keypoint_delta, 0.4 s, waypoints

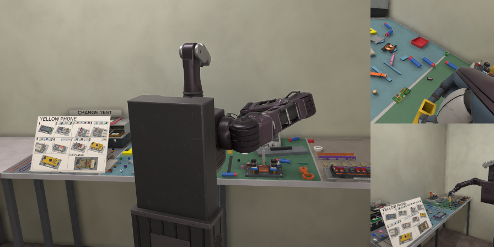R 176 532 1625, -35 93 2, 1 -2 100, 8, tips 13 25 104, 13 54 105, 5 38 52, -8 35 47, -18 35 43. Base. Camera 669, -1 26 97, 100 5 0

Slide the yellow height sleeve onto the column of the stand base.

R646466484499500525506500508t501511497i502491497m500500500r500499501l500499500 B500500500
